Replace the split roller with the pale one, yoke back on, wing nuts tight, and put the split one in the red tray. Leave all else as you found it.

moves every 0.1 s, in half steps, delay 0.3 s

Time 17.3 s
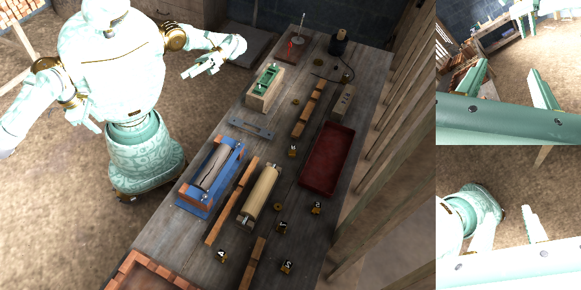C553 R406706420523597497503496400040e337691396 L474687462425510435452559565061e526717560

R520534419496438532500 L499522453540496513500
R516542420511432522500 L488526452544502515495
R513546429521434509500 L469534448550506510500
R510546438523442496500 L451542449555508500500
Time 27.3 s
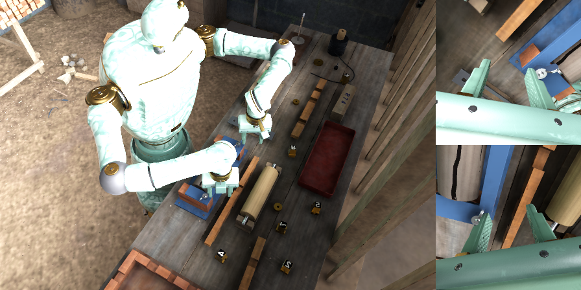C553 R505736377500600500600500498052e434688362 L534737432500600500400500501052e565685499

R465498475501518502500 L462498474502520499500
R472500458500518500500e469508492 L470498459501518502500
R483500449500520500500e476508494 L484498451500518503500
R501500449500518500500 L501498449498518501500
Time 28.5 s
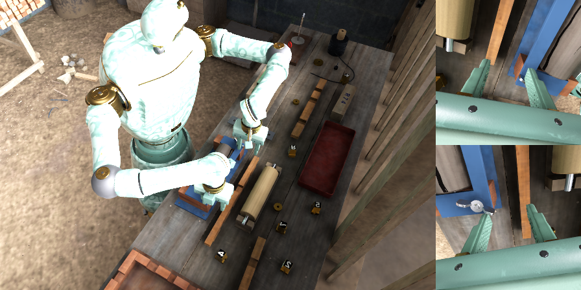C553 R503736366500600500590500457052e432690361 L532737421500600500410500543053e561682490

R478498532500518500500 L478498532500518500500
R462498514502518499500 L465498514502518499500
R456498501502518499500 L456498501503518500500
R454498484501518502500 L453498482501520502500
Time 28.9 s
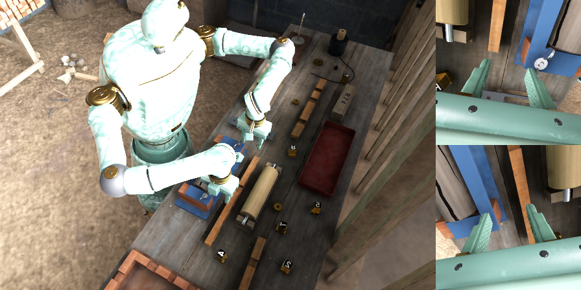C553 R504736374500600499583500445052e433691361 L533737429500600499416501555052e564681496

R459498467501518502500 L457498468500518500500
R471498457500518500500 L469498458500518500500
R484500453500518500500 L484498453500518500500
R503500461498518501500 L503498458500518500500
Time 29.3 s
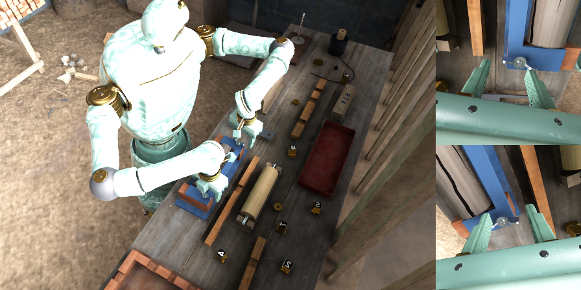C553 R496735372500600500575500434052e424692359 L525737428500600500425500566052e560680490

R519498470498518501500 L521498469498518501500
R533498483500518500500 L534498484497518500500
R540498497500518500500e539508509 L538498499499518498500
R537498516499518498500 L537498516500518500500
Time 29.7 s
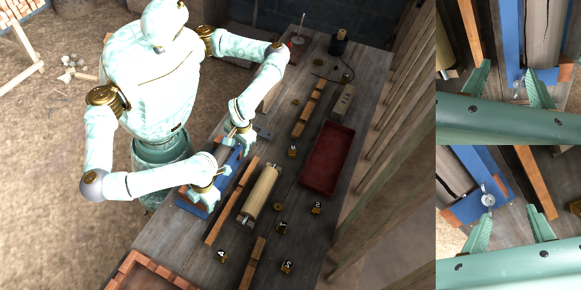C553 R493736363500600500565500424053e423692359 L523737419500600501435499576053e556679483

R532498528499518498500 L532500528500518500500
R518498537499520498500 L518500537500518500500
R503498540500520500500 L501498538500518500500e516504531
R482498534500518500500 L481498533500518500500
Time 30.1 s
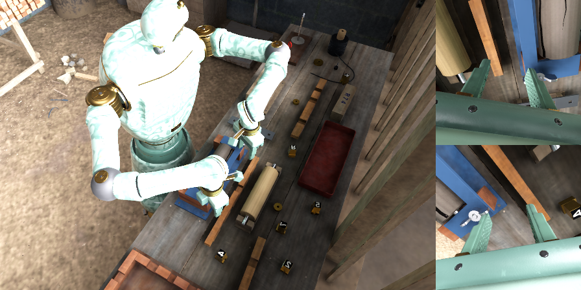C553 R501735363500600500553500415052e431693360 L530736419500600500447500585052e559678487

R467498526500518500500 L466498524500518500500
R454498513500518500500 L455498512502518499500
R448498497500518500500 L448498497502520499500
R450498482501518502500 L447498482501520502500
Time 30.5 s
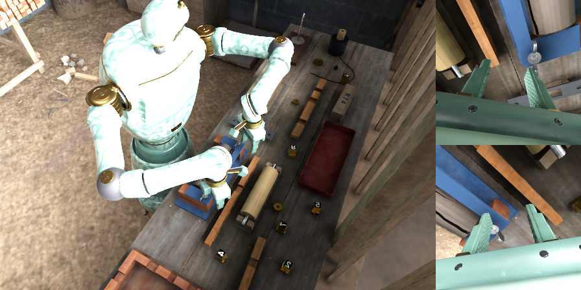C553 R501735370500600500541500409052e429694360 L530736426500600499459501591052e561679492

R458498473501516502500 L457498474501516502500
R476500481500510500500 L476498481500510500500
hold
L500500500
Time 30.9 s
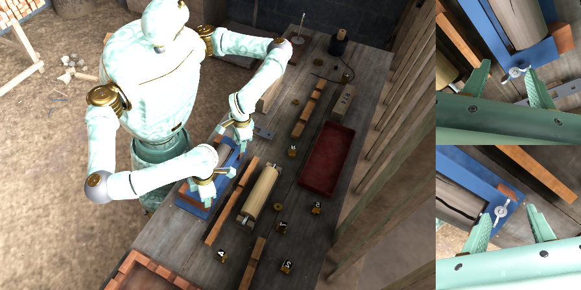C553 R491735369500600500527500404052e420695358 L520736424500600500472500596053e557678485

hold
hold
hold
R500498500
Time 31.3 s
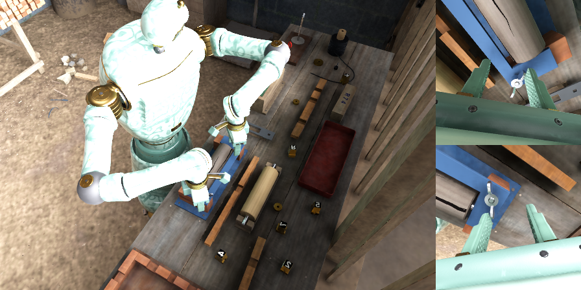C553 R489735367500600500524500403052e419695358 L518736423500600500475500597053e557678484

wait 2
R518500524500500500486 L517500525500500500485
R535502544500500500482 L531502545500500500482
R527508535 L524508534
R509516513 L508514512
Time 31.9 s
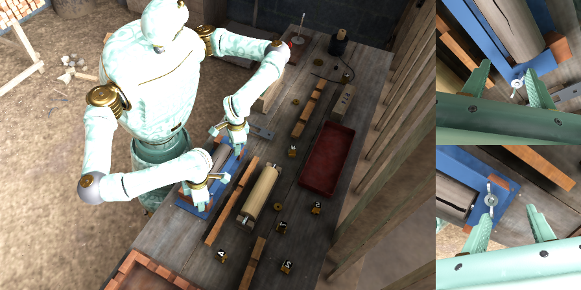C553 R490735369500600500524500403039e421695358 L519736424500600500475500597052e558678486

R497514500 L497512500
R497506500 L498508501
hold
hold
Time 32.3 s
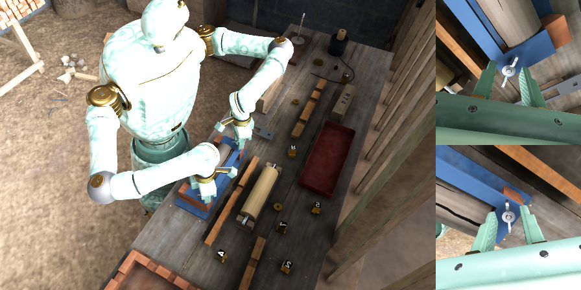C553 R493738373500600500524500403034e424697359 L522739429500600500475500597035e561679491

R500500500500500500466 L499498498500500500466
hold
hold
hold
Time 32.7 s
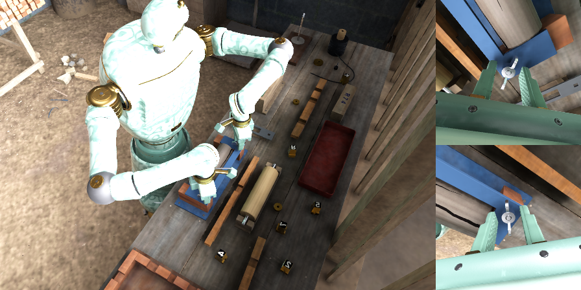C553 R494738373500600500524500403029e424697359 L522739429500600500475500597023e561679491

R500498500500492500500 L500498500500492500500
R500498500500456500500e500498500 L500498500500456500500
R498498501500416500500 L500498500499418498500
R498498501500400500500 L500500500499404498500
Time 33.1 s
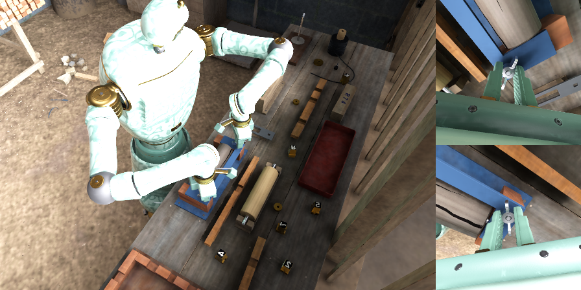C553 R494738373500600500527500404018e424697359 L522739429500600501473499596018e561680491

R500498500500396500500 L500500500500400500500
R500498500500396500500 L500500500500398500500e503530497
R500498500500394500500 L498500501499398498500
R500498500500396500500 L498500501500400500500
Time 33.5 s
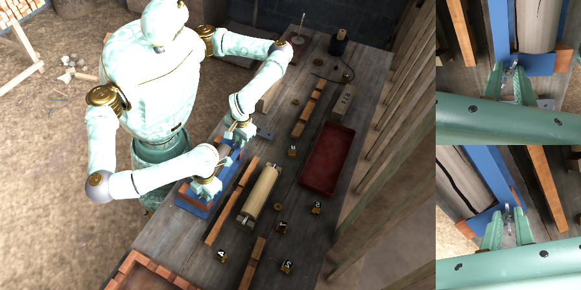C553 R494738373500600500583500444018e424693359 L522739429500600500418500557018e561683490

R500498500500404500500 L498500501500408500500
R500498500500440500500 L498500501500442500500
hold
R500498500500498500500
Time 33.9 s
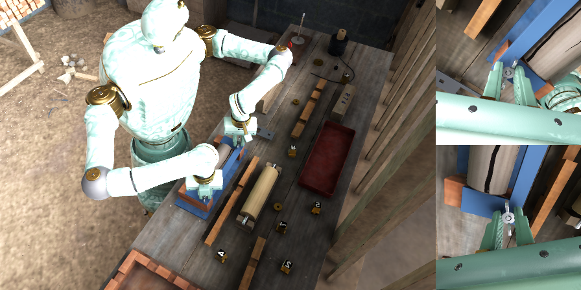C553 R494738373500600500598500519018e423689359 L522739429500600500401500485018e562689490

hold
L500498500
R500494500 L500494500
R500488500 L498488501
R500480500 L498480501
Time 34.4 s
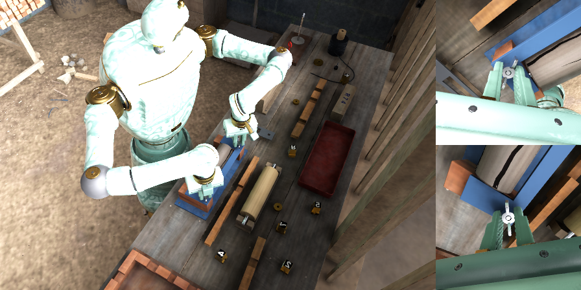C553 R494738373500600500596500528018e423688359 L522739429500600500403500477018e562689490

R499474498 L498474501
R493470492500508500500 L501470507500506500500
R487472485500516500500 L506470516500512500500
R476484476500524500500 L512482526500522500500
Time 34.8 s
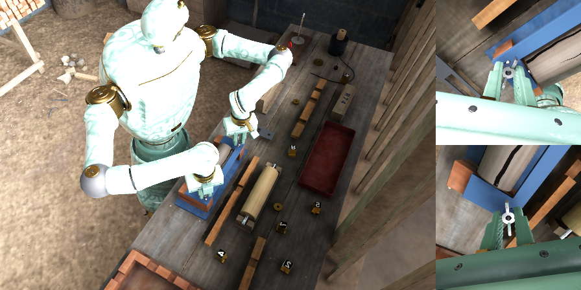C553 R494734373500600500596500528018e423686359 L522735429500600500403500477018e561687490

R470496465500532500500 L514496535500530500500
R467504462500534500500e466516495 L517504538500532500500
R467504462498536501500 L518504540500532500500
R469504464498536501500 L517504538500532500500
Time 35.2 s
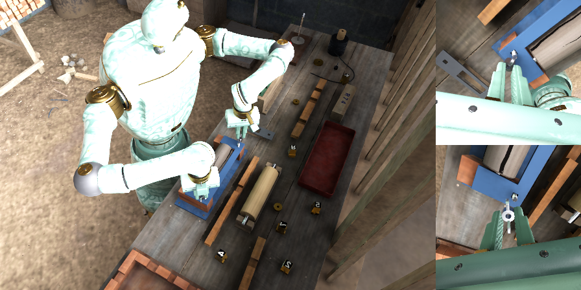C553 R489731368500600501600500510018e418685358 L525732434500600500400500493003e564683496

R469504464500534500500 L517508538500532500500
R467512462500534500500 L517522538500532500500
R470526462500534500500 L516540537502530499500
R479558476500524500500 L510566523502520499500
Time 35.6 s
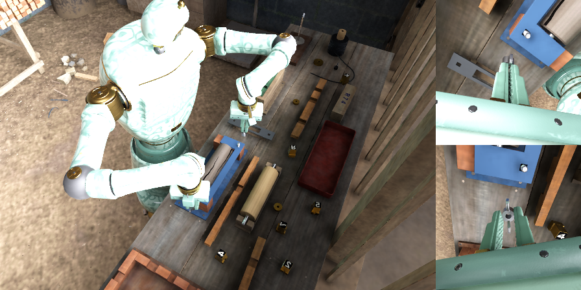C553 R482732359500600500598500483017e411687358 L529733443500600499402500518003e567683505

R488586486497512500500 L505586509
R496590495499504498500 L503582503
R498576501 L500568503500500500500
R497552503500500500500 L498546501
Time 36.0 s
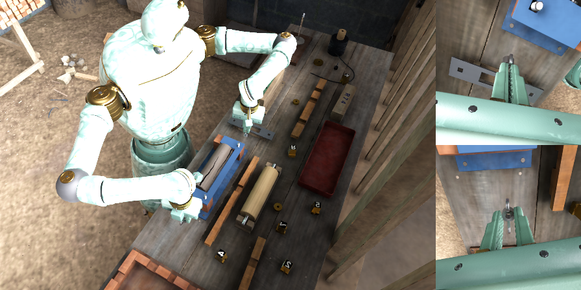C553 R477745353500600500594500465017e405694358 L531747448500600500406500533003e568690510

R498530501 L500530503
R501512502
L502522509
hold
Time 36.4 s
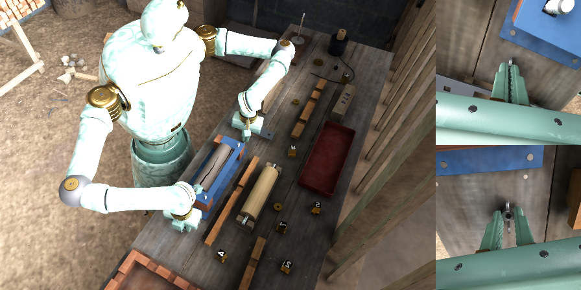C553 R476757353500600500593500464018e405699358 L531756447500600498406501534003e568695510

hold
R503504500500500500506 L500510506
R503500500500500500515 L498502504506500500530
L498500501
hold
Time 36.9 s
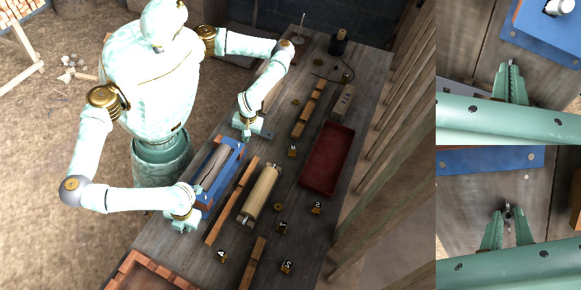C553 R476757353500600500593500464017e405699358 L531756447500600498406501534003e568695510

L498494501
hold
hold
hold
